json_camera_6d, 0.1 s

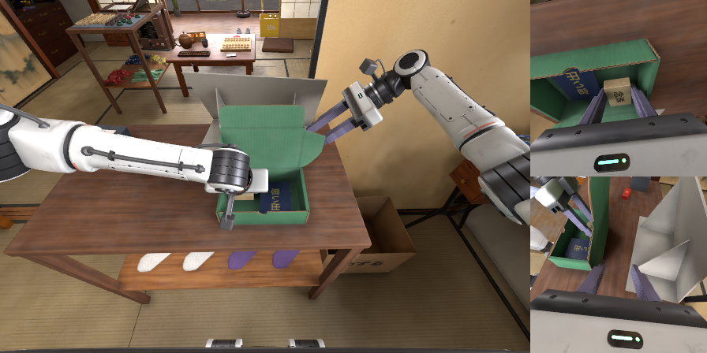R 137 -112 595, -70 46 54, 0 -77 64, 60. L -60 36 590, -1 18 98, -100 1 -1, 54. Base. Head 0 50. Camera 1276, 0 -64 -77
{"right": {"position": [0.137, -0.112, 0.595], "rotation": [-0.710, -0.450, -0.541, -0.004, -0.767, 0.642], "gripper": 0.060}, "left": {"position": [-0.060, 0.036, 0.590], "rotation": [0.012, 0.984, -0.176, -1.000, 0.010, -0.010], "gripper": 0.054}, "base": [0.000, 0.000, 0.000], "head": [0.000, 0.873]}

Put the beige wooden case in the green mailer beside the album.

{"right": {"position": [0.137, -0.112, 0.595], "rotation": [-0.710, -0.450, -0.542, -0.004, -0.767, 0.642], "gripper": 0.060}, "left": {"position": [-0.060, 0.045, 0.601], "rotation": [0.012, 0.985, -0.174, -1.000, 0.011, -0.008], "gripper": 0.048}, "base": [0.000, 0.000, 0.000], "head": [-0.003, 0.872]}
